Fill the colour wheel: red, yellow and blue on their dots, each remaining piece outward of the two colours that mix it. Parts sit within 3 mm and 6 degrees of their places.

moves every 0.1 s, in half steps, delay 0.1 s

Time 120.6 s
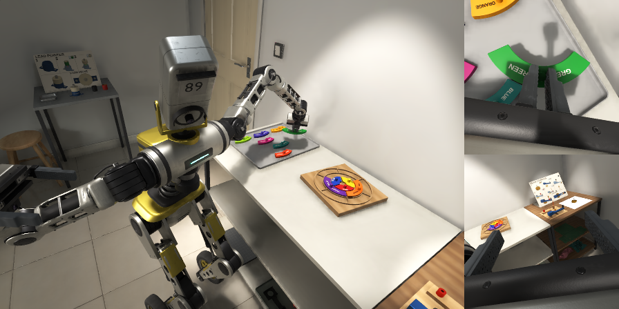C534 R424583343600507501501497400110e363643375 L598674583515585550596500472011e539583533

L529500438500562500500
L529500438500562500500
L527500438500564500500
L527500440498564500500e463512524
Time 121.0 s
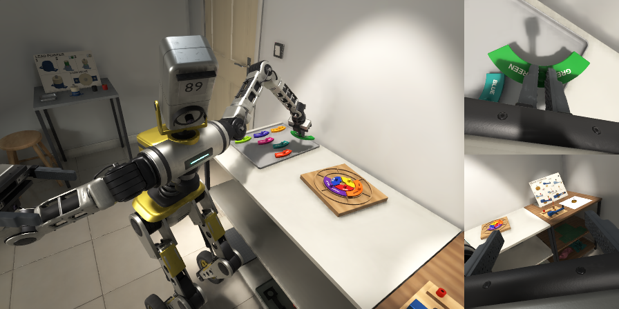C534 R424583343600507501501497400110e363643375 L604674570536585538572501431011e535579533

L529498438498564502500e460524534
L527500438500564502500e461534536
L527500438500564500500e465544537
L527500436500564500500e472556536
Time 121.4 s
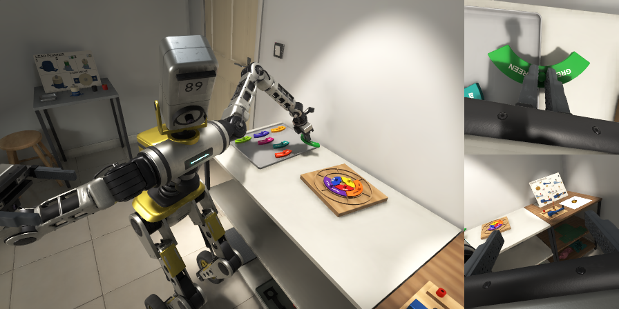C534 R424583343600507501501497400110e363642375 L610674557548586517533500406011e527583539

L527500438500564500500e476562532
L525500437500566500500e487564526
L525498437500566500500e503562519
L525498435500566500500e516558511
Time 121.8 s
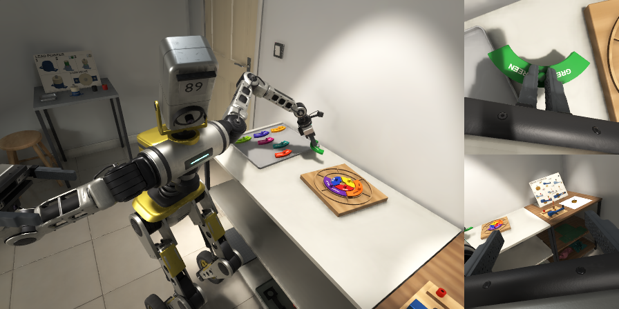C534 R424583343600507501501497400110e363643375 L616674543551586493486500401011e522595546

L525500437500564500500e526556504
L525500437500564500500
L525498437500564498500
L525498437500564498500
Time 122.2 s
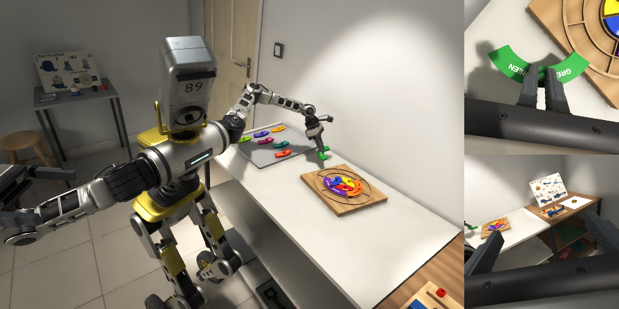C534 R424583343600507501501497400110e363643375 L622674529541586470442499419011e528607547

L525500439500564500500
L525500439500564500500
L523498439500564500500
L523498439500564498500
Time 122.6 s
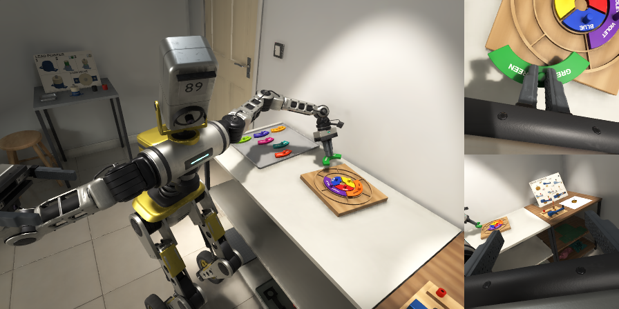C534 R424583343600507501501497400110e363643375 L627673516523586454411499455011e541613542

L523500439500564498500
L525502439500562500500
L522506445502558500500
L518508452502552500500
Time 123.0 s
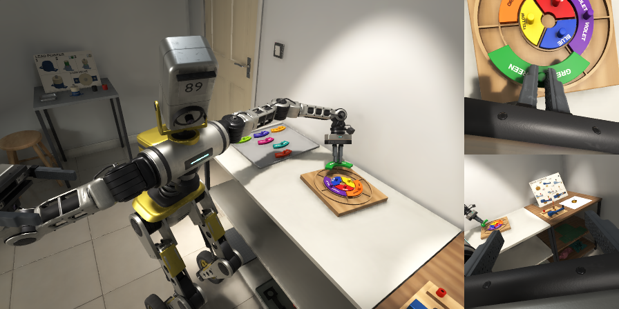C534 R424583343600507501501497400110e363643375 L632673503500585448400500500011e558618528

L514512466500538500500
L510514477500524500500
L504510490500512498500
hold
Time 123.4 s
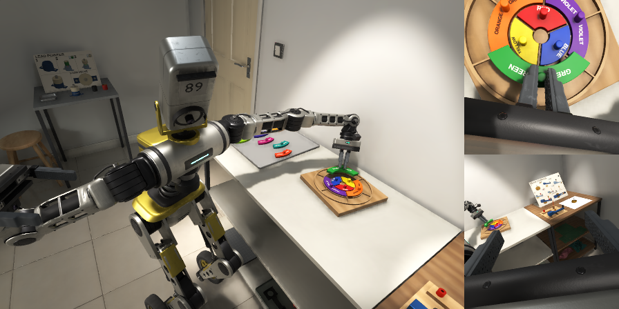C534 R424583343600507501501497400110e363643375 L634676496486585450403500525011e571622510

L500500502500500500500
hold
hold
L502508502
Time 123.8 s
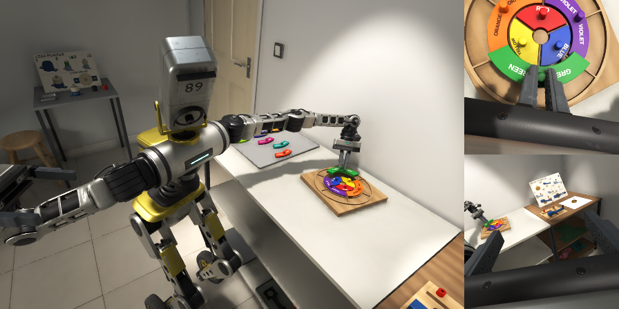C534 R424583343600507501501497400110e363643375 L634676496486586450403500526011e572622509

L502518502
L502524500
L500522500e515516462
L498520498e514516468
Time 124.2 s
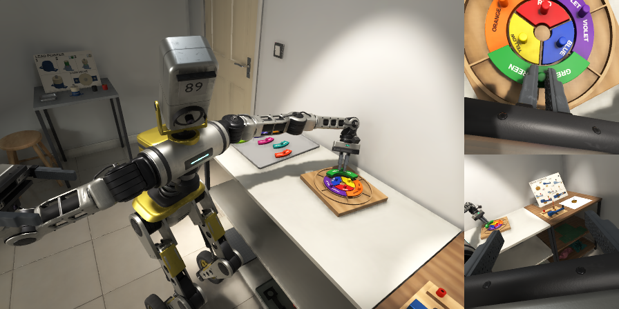C534 R424583343600507501501497400110e363643375 L635680497486585450403500526011e573624506

L498520498
L498514502500500500500
L498510500
hold
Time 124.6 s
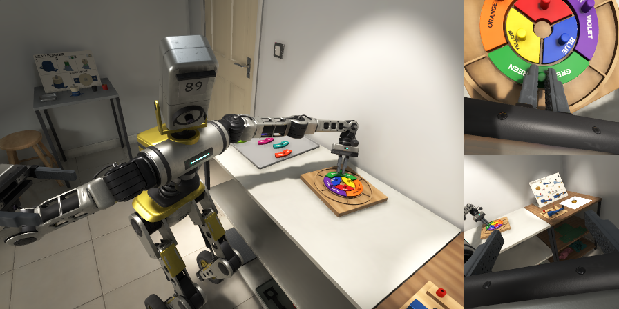C534 R424583343600507501501497400110e363643375 L634683497486585450404500526011e574627502

L500502498
hold
hold
L500500498500500500529e504500490
L500498498e505500483
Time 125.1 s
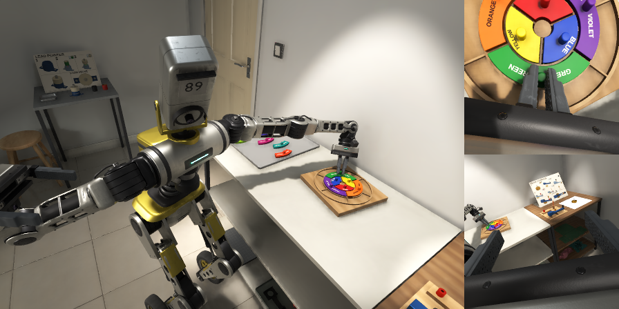C534 R424583343600507501501497400110e363643375 L634684497486585450404500526011e574627502

L500496500e506500487
L500492502e499498506
L499476506e482490548
L490462512e472482582
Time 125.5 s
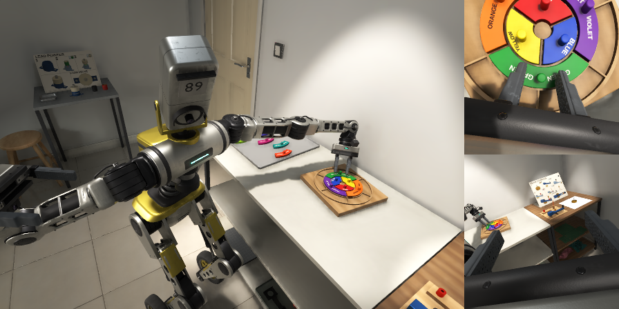C534 R424583343600507501501497400110e363643375 L634683496486585450404499527040e575627500

L473460530498496500500
L453472539496494501500
L445478547494494501500
L431484559492490501500
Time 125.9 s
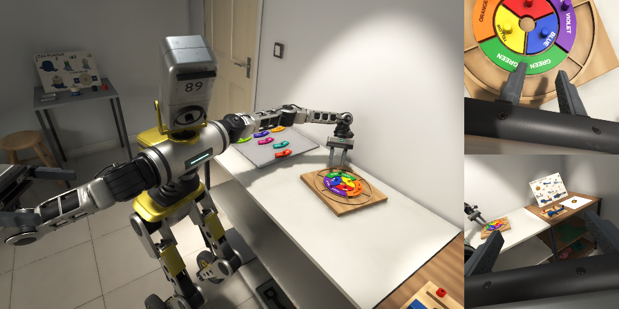C534 R424583343600507501501497400110e363643375 L627675503487585448403500524040e565622520

L417492571491486503500
L410496576491480503500
L412502576492474501500e409440557
L412504578492468501500e404454551
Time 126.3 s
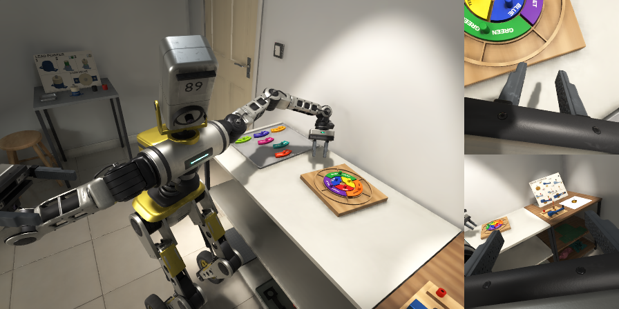C534 R424583343600507501501497400110e363642375 L610674517493582443401500512040e548610537

L412504576492466501500
L414506577492462501500
L416510575492458501500
L423516568492458499500
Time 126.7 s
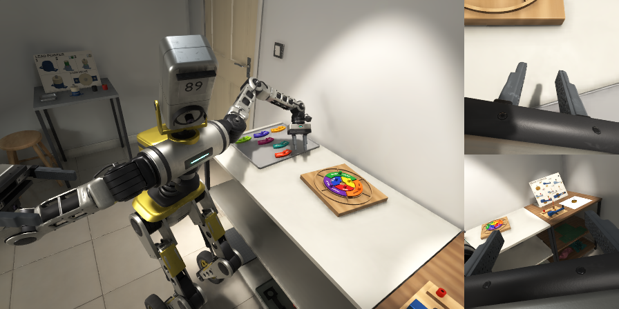C534 R424583343600507501501497400110e363642375 L591675534510578438401500484040e527601546

L436522556494462499500
L457528537498474500500
L478530521500486500500
L492522509
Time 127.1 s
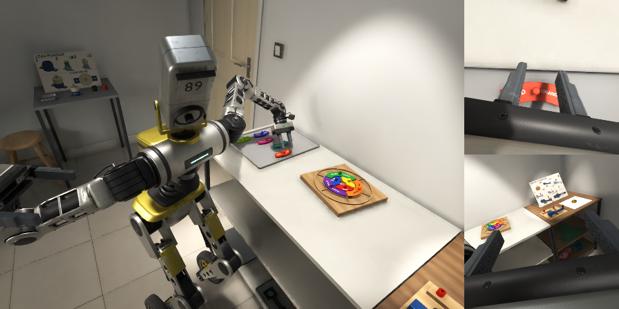C534 R424583343600507501501497400110e363642375 L579680544526575440408500461040e511600549

hold
hold
hold
hold
L497512508
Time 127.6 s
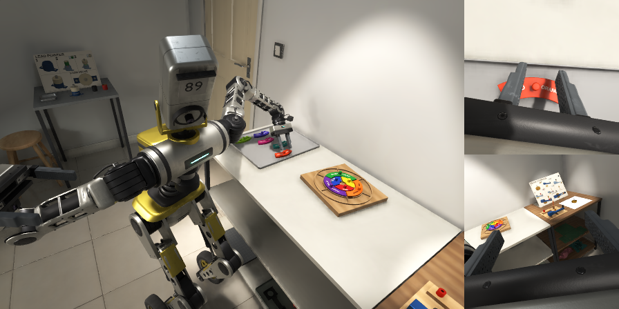C534 R424583343600507501501497400110e363642375 L579682545526576440408500460040e511601549

L493526515498500500500
L494532513
L497528504
L500516500
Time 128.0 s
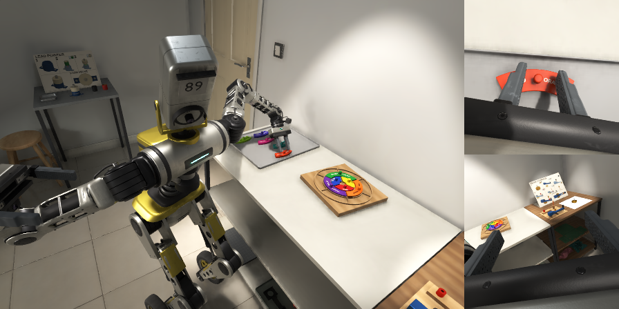C534 R424583343600507501501497400110e363642375 L578687547526575439408500460040e511605550

L500506500
hold
L500500500500500500487
hold
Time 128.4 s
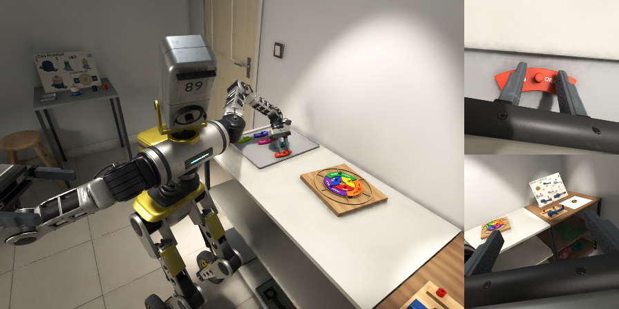C534 R424583343600507501501497400110e363642375 L578689547526575439408500460040e512606550

hold
hold
L500500500500500500473
hold
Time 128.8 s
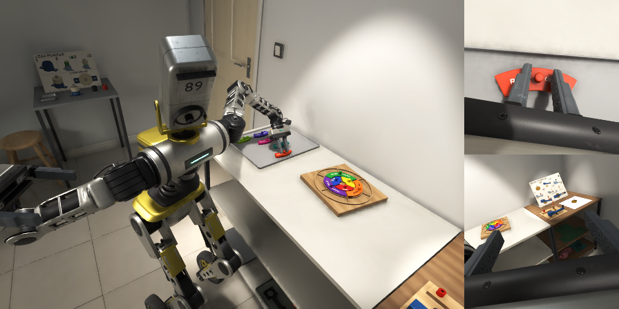C534 R424583343600507501501497400110e363642375 L578689547526575439408500460013e512606550

L500502500
hold
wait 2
L503480496
L506458491
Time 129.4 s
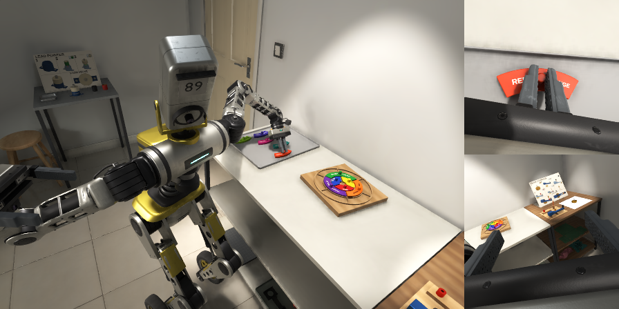C534 R424583343600507501501497400110e363642375 L578688547526575439408500460011e512606550

L522442467
L540440442500502500500
L556454420500504502500
L564472410500506500500
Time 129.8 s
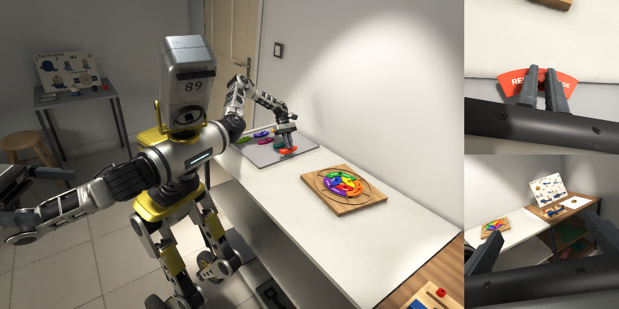C534 R424583343600507501501497400110e363642375 L584676538526575440408500461011e512599549

L567486404500506500500
L567494404500504500500
L570498402500504500500
L570500402
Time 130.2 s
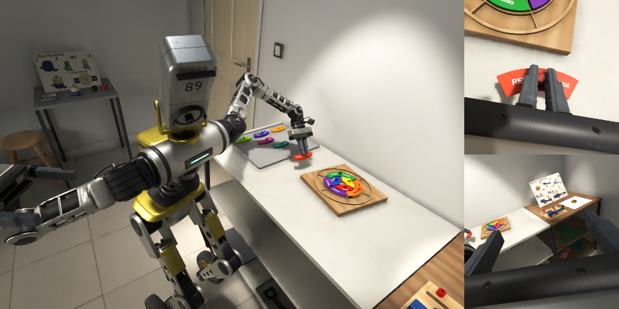C534 R424583343600507501501497400110e363642375 L598674518522576439406499465011e522596546

L568498402500504500500
L567498404500504500500
L567498404498504498500
L567498404498504498500
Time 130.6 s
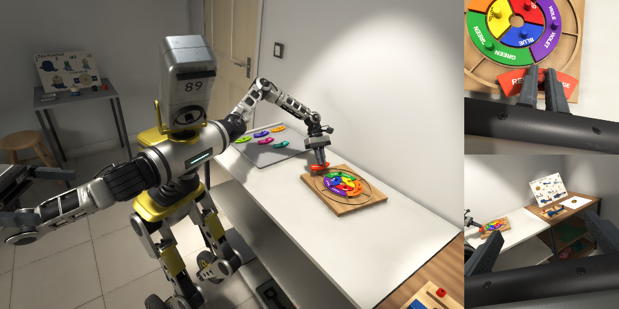C534 R424583343600507501501497400110e363642375 L613674497520576438405499468011e537599542

L569498404500504500500
L569500404500504500500
L567500404500504498500
L567500406500504498500
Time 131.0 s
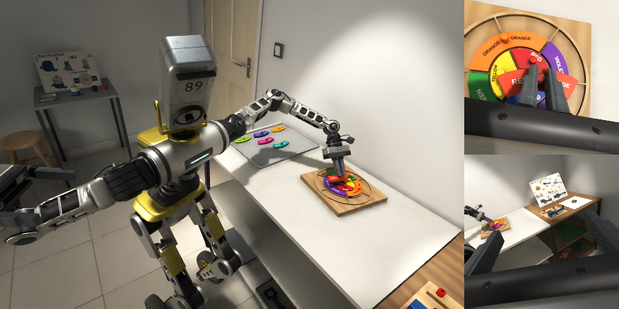C534 R424583343600507501501497400110e363642375 L628674476518576437404499471011e551610534

L562502413
L554506424500502500500
L538510446
L524514466500502498500
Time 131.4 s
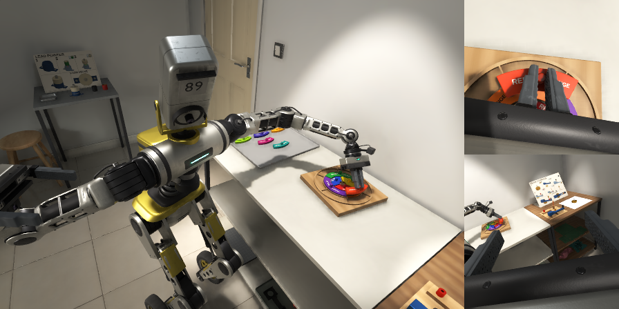C534 R424583343600507501501497400110e363642375 L641675458516576437404499474011e564625521

L513510484
hold
hold
hold
L498508500500502500500
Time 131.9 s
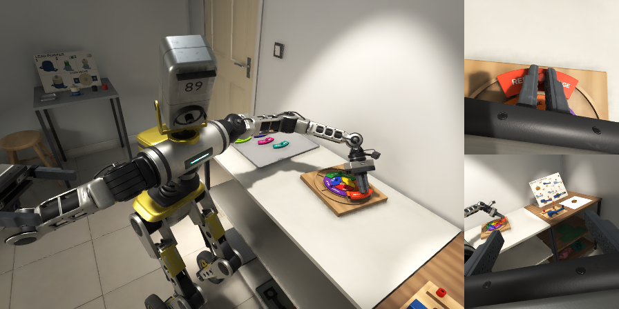C534 R424583343600507501501497400110e363642375 L643676455517576437403500474011e567629516

L498516500500504500500
L498520500
L498518500
L498518500
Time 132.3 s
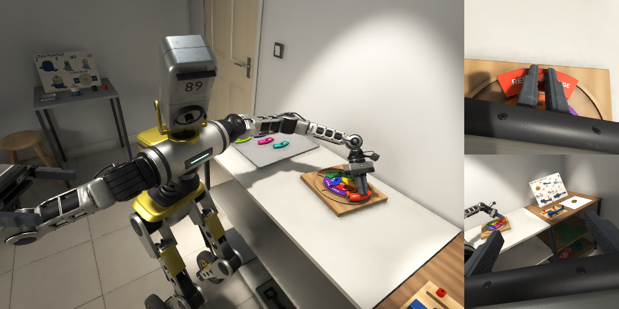C534 R424583343600507501501497400110e363642375 L643679455516576436403500476011e567630516

L500518500
L500516500
L500512498
L500506500
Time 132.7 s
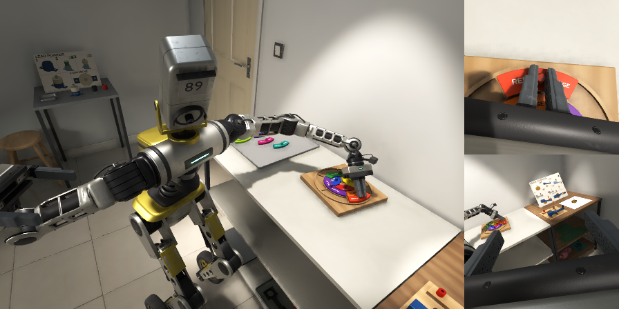C534 R424583343600507501501497400110e363642375 L643683455516576436403500476011e567631515

L500504500
hold
hold
L500500500502502500529
L500498500
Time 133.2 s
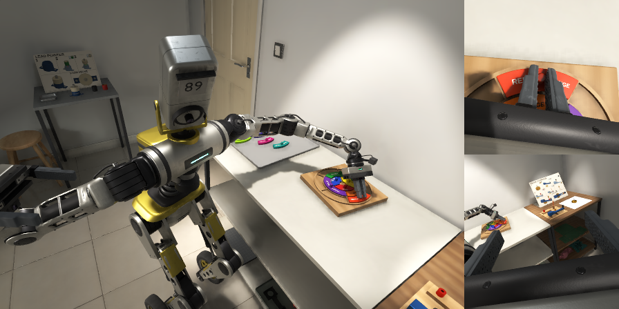C534 R424583343600507501501497400110e363642375 L643683455516575436403500476011e567631515

L500494500500500500500
L500488502
L497474508502494500500
L491460519504488501500
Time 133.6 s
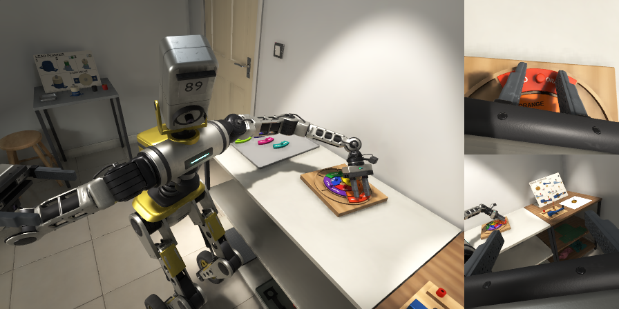C534 R424583343600507501501497400110e363642375 L642681455516576437403500476040e567631515

L474458546508468503500
L455468571509450506500
L445480586511440506500
L442492589511438508500e429412561
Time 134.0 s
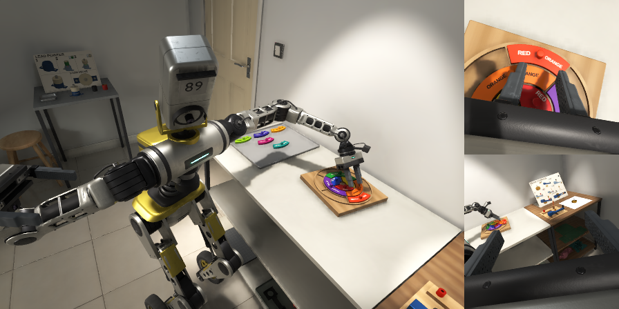C534 R424583343600507501501497400110e363642375 L636674467530580448413500450040e559619528

L442498589509438508500e431422545
L442500589505436507500e436422530
L442502591505436509500
L442504591503436509500
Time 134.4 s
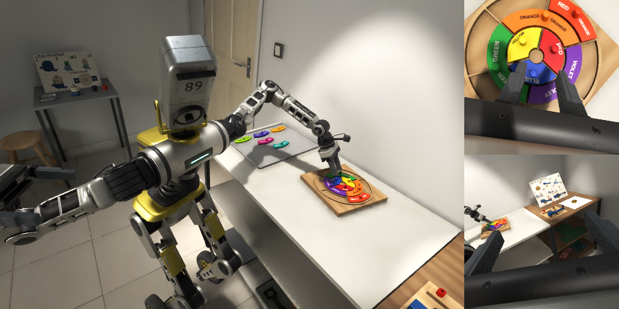C534 R424583343600507501501497400110e363642375 L623673486546584471445501416040e544601538

L444502592503436507500
L446502592501434506500
L447502594501434504500e455468504
L447502596499434504500e452476508
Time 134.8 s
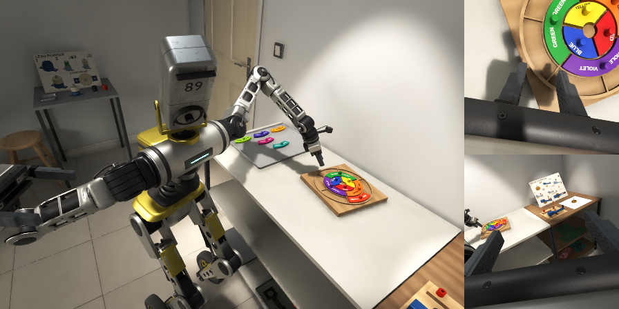C534 R424583343600507501501497400110e363642375 L611673506550587495490501401040e533586538

L447502596500434502500
L447502596500436500500
L445502596500436500500
L443500598500434498500
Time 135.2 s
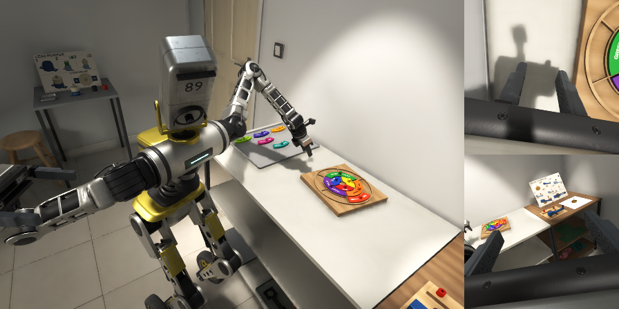C534 R424583343600507501501497400110e363642375 L599674527546587518537500407040e523582540

L439500595502434498500
L437502593505436497500
L436502590505436497500
L434500588507436497500
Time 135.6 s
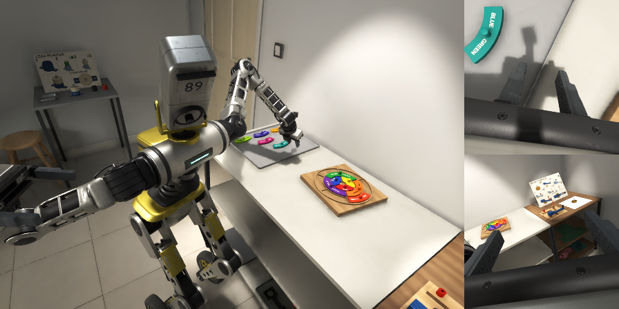C534 R424583343600507501501497400110e363642375 L586674547534585540576500435040e516580540

L433500586509436497500
L431502584509436495500
L433504584511436496500
L435506584513438498500
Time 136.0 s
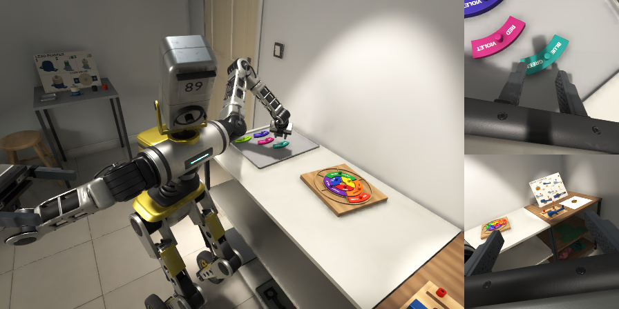C534 R424583343600507501501497400110e363642375 L571674566513582556597500478040e512579541

L442512577512444500500
L450518568512450502500
L466526547508466501500
L481530525506482501500
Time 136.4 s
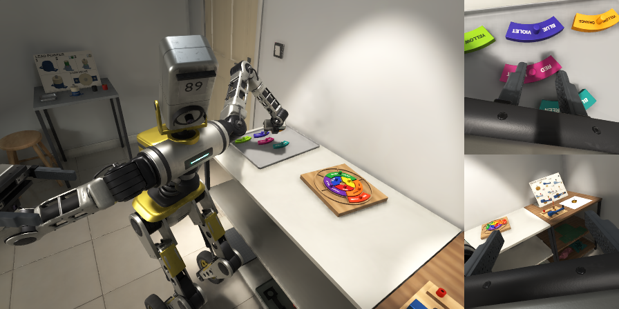C534 R424583343600507501501497400110e363642375 L559677582489577563598500517040e515582542

L492520509502492500500
hold
L500500500
hold
L500502500
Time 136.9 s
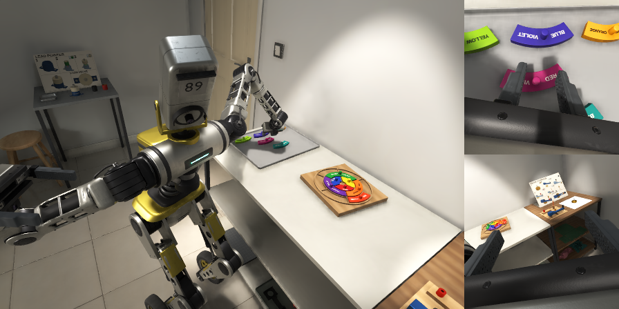C534 R424583343600507501501497400110e363642375 L557681583485576563597500523040e518585543

L498518500
L496534497
L498538498
L500530498
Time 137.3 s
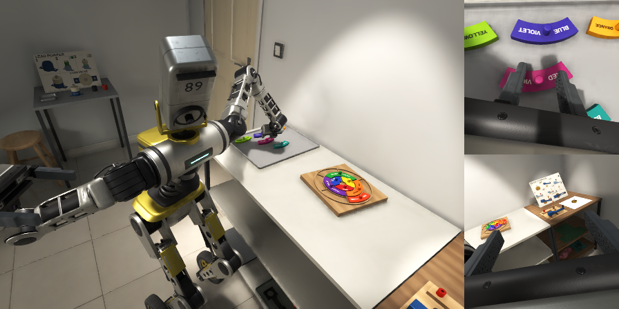C534 R424583343600507501501497400110e363642375 L557686583485576563597500522040e520587543

L500518500
hold
hold
L500500500500500500487
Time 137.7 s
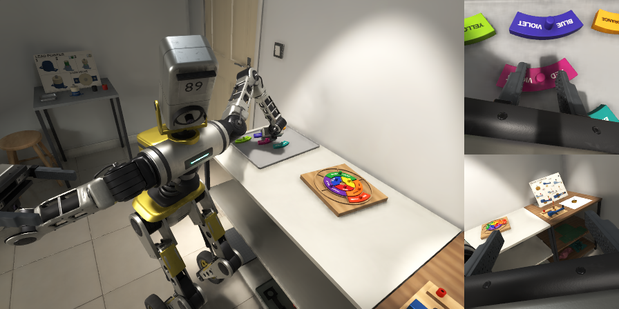C534 R424583343600507501501497400110e363642375 L557689583485576563597500523040e522589544

hold
hold
hold
L500500498500500500473
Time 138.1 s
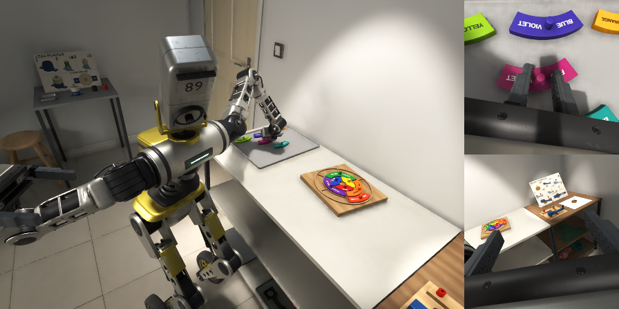C534 R424583343600507501501497400110e363642375 L557689583485576563597500523027e522589544

hold
L500500500
hold
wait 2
L501478496
